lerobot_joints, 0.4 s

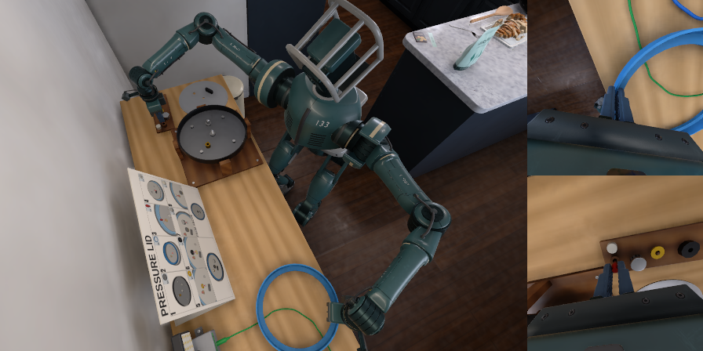R joints -23 120 10 85 -60 78 -155, 425 -513 62, 0 0 -100, -42 -91 0, 11. L joints 118 55 -123 65 -72 88 -140, 527 465 52, 0 1 -100, 58 -82 0, 4. Torso joints 259. Base. Camera 685 273 901, -37 -30 -88, -67 74 3
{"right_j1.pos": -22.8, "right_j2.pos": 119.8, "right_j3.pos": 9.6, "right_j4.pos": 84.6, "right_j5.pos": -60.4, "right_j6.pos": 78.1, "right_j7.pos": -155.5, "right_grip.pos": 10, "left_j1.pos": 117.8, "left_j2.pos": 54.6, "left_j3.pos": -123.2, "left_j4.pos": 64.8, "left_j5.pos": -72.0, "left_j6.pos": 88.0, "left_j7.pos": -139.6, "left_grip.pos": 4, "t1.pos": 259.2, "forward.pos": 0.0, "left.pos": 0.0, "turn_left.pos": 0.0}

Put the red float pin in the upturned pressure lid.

{"right_j1.pos": -16.5, "right_j2.pos": 124.1, "right_j3.pos": 11.8, "right_j4.pos": 82.2, "right_j5.pos": -56.5, "right_j6.pos": 87.5, "right_j7.pos": -155.4, "right_grip.pos": 0, "left_j1.pos": 125.5, "left_j2.pos": 50.4, "left_j3.pos": -119.2, "left_j4.pos": 59.0, "left_j5.pos": -71.2, "left_j6.pos": 100.5, "left_j7.pos": -140.3, "left_grip.pos": 0, "t1.pos": 259.3, "forward.pos": -0.1, "left.pos": 0.0, "turn_left.pos": 0.0}
